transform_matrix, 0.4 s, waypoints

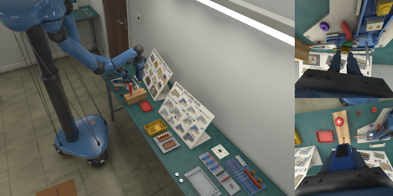R 580 -105 258, 0 0 -100, -40 91 0, 46. L 527 103 60, 64 -6 -77, 9 100 0, 22. Base. Camera 403 -1487 1289, 13 72 -68, 99 -17 1
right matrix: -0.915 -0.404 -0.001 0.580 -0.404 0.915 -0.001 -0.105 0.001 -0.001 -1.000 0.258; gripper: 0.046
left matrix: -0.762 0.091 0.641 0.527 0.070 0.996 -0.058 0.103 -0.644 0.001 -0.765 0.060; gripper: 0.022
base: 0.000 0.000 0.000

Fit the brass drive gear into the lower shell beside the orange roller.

right matrix: -0.915 -0.404 0.000 0.580 -0.404 0.915 -0.001 -0.106 0.001 -0.001 -1.000 0.259; gripper: 0.036
left matrix: -0.762 0.085 0.642 0.525 0.062 0.996 -0.058 0.103 -0.645 -0.004 -0.765 0.050; gripper: 0.015
